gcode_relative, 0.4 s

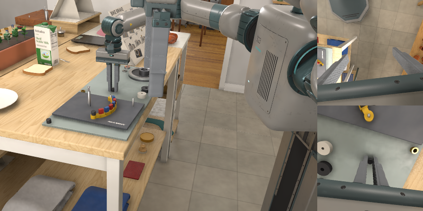R 554 -424 24, -1 0 -100, 98 -22 -1, 15. L 459 242 353, 0 0 -100, 0 100 0, 128. Base. Camera 514 784 565, -12 -88 -45, -99 9 7

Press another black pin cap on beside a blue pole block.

T1 G91 G1 X1.8 Y40.2 Z41.3 A0.0 B-0.3 C9.1 S0.4
T2 G91 G1 X-0.2 Y-0.4 Z0.1
